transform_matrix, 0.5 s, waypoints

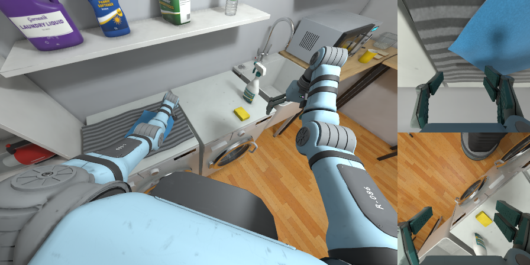R 553 -212 1126, 0 0 -100, 0 100 0, 120. L 586 382 930, 39 42 -82, -73 69 0, 85. Camera 88 21 1556, 53 16 -83, 30 -95 0
right matrix: -1.000 0.001 -0.002 0.553 0.001 1.000 0.000 -0.212 0.002 0.000 -1.000 1.126; gripper: 0.120
left matrix: -0.567 -0.726 0.390 0.586 -0.594 0.688 0.417 0.382 -0.571 0.004 -0.821 0.930; gripper: 0.085

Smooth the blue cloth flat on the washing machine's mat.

right matrix: -1.000 0.001 -0.001 0.553 0.001 1.000 0.000 -0.212 0.001 0.000 -1.000 1.126
left matrix: -0.540 -0.754 0.374 0.483 -0.615 0.656 0.437 0.348 -0.575 0.006 -0.818 0.997
